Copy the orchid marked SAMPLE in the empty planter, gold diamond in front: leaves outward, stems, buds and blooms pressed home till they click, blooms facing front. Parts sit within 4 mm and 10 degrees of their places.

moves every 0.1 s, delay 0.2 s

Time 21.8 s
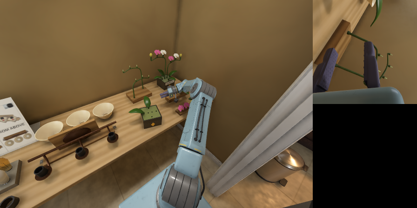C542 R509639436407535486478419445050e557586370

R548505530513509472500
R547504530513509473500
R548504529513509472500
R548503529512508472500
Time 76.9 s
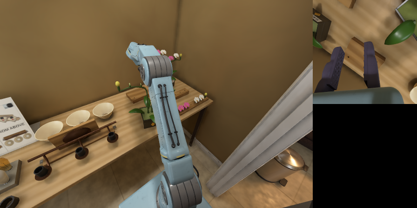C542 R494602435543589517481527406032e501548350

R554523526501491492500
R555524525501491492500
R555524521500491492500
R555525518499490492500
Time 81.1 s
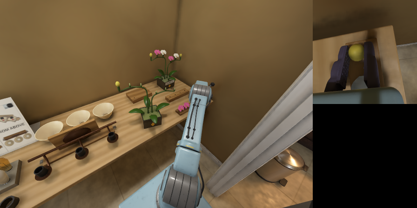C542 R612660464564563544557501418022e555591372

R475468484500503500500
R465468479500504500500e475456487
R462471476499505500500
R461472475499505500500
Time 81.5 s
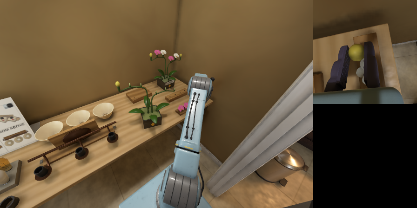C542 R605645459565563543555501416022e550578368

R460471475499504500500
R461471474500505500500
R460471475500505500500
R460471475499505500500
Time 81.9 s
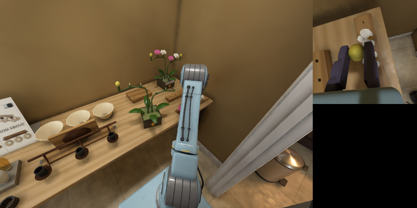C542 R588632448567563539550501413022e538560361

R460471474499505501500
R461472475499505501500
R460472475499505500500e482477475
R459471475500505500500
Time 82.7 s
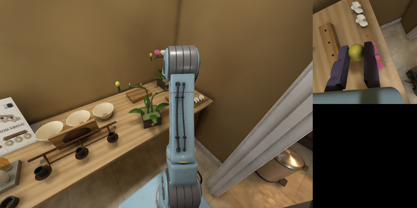C542 R553607426571563530538501407022e518537339

R462474476500505500500
R468485480500504500500
R476497485499503500500
R488502493
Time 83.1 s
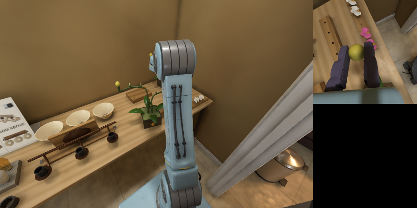C542 R536595415573564525532501405022e512531329

R496501498500501500500
hold
hold
R500507501
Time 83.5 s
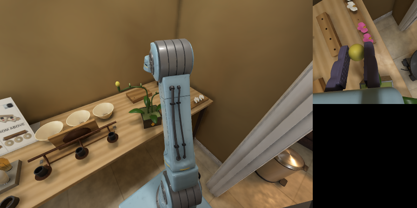C542 R532595412573564523529501404022e509530326

R500514501
R500516501
R500513500
R500510500
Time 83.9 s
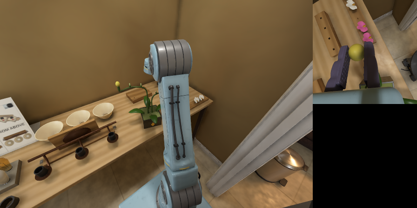C542 R532599413573564523529501404022e509531328

R500508500
R500509500
R501510500
R501509500
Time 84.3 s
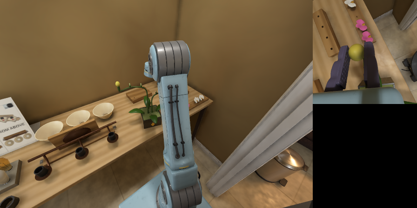C542 R532603413573564523529501404022e508532330

R500508501
R498503500
R498499500
R499498500
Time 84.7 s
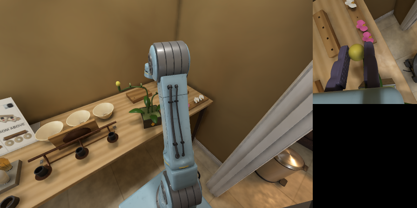C542 R532604413574563524529502404022e508532330

hold
hold
R499499500499500500510
hold
hold
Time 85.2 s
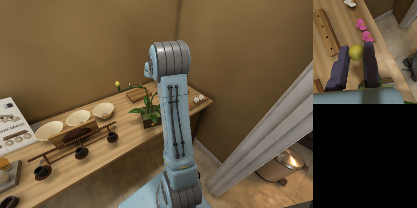C542 R531603412573564523529501404022e508532330

hold
R499499500
R499499499
R493493496
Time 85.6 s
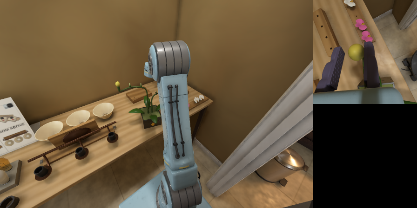C542 R531603412573564523529501404032e508532330

R482484493
R489482494502498503500
R515489498503494509500
R538497501503492514529
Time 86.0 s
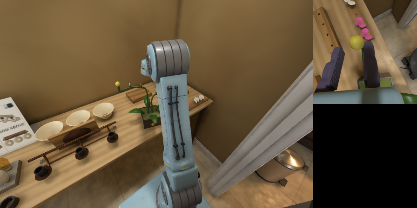C542 R527599410573565523530501405032e507531327

R548500502503491516500
R548504503503491517500
R543509503503491518500
R533521503502491518500
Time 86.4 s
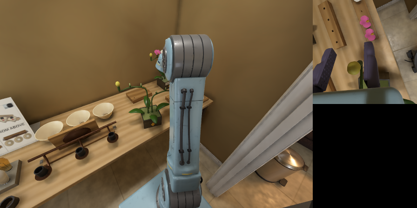C542 R543597411555576534540512409052e517526319

R519537501501491517500
R508548501500490517500
R503553500499490518500e540513517
R501555500499491518500e549518518
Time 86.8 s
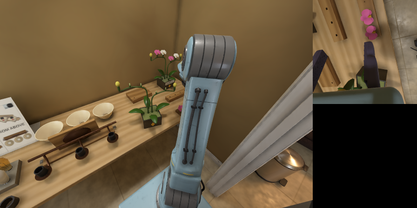C542 R555609412528587541547525416061e528526318

R500556500499491518500e557524519
R500555500499490518500e563531518
R501554499499490518500e568539515
R499552501499492517500
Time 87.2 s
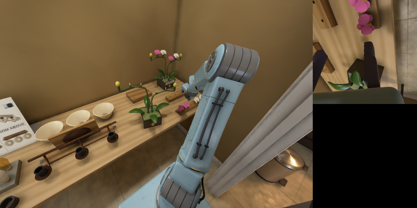C542 R555633412498591542551537422061e548533326

R496548505499494513500
R495535505500496508500
R497518502500498504500
hold
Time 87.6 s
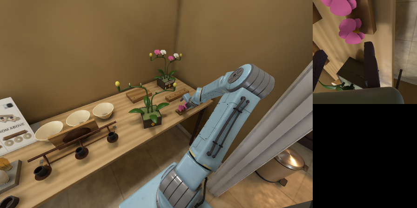C542 R555655413475589539550546427061e573551333

hold
hold
R498509504
R495518507500500499500
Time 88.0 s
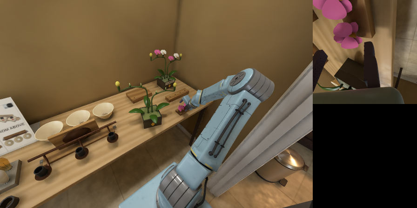C542 R554657414472588539550547428061e577555335

R493522509
R494518508
R496511506
R497503504
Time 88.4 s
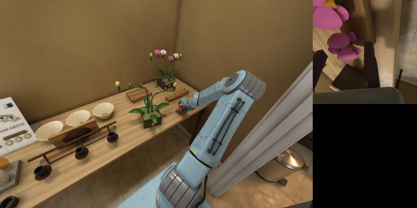C542 R552664417473588539550547427061e576559340

R498499503
R499500501
hold
R500500500500500500482
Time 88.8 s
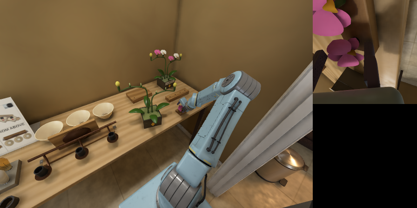C542 R551666418473588539550547428061e575561343

hold
hold
hold
hold
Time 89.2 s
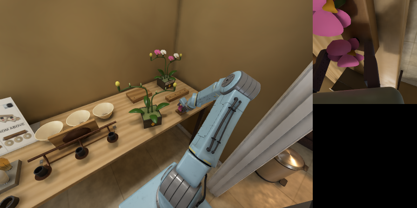C542 R551666418473588539550547428049e575561343

hold
hold
R500500499500500500490
hold
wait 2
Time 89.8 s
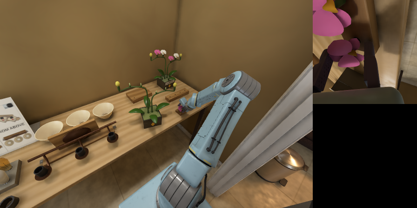C542 R551666418473588539550547428048e575561343

hold
R500484500
R500467500499501500500
R499454499500502500500
R496448500500503500500
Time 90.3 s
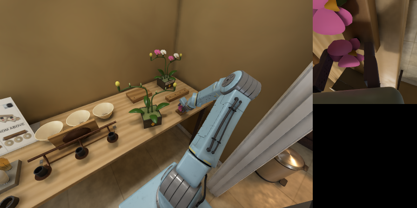C542 R551663418473588539550547428048e575559341

R496443499500503500500
R495443499500504500500e478469476
R495442498500504501500e476471477
R495442499500504500500e477474477
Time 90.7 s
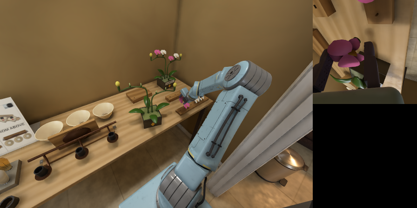C542 R550641418475588540547547426048e569546332

R496442499499504500500e478478478
R495442499499504500500
R495442498500504500500
R494444498500504500500
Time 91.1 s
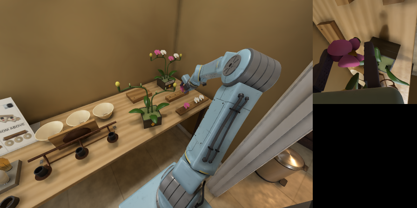C542 R548615417477588541542547423048e558535322

R488452496500504500500
R478462493500504500500
R465477488500504500500
R455491484500504500500
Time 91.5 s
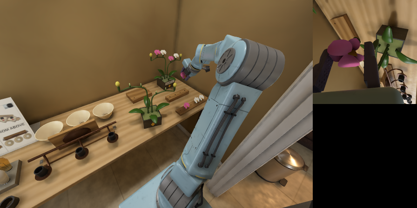C542 R544591416480588543537547420048e549528314

R449501482500504500500
R448508481500504500500
R450517481500504500500
R453523482500504500500
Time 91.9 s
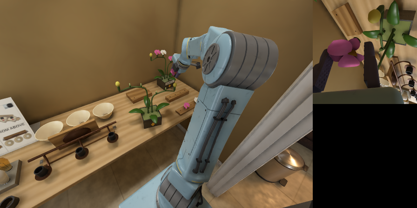C542 R526585409483588544532547418048e536523306

R461528486500503500500
R471529490500503500500
R485519494
hold
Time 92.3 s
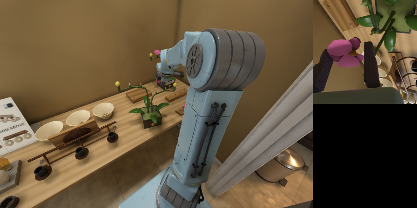C542 R505594402485588545528547416048e528521303

hold
R500500501
hold
R500501500
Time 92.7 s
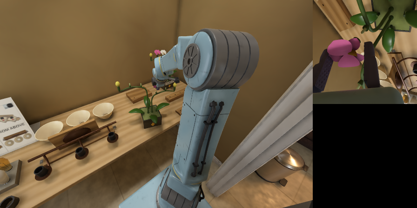C542 R501599400486588545526547416048e527521304

R500507501
R499513502
R499512502
R500508500
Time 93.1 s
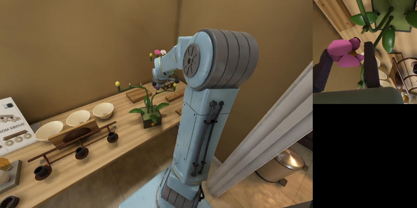C542 R501600400486588545526547416048e527522305

R500506499
R500507500
R500507500
R500507501
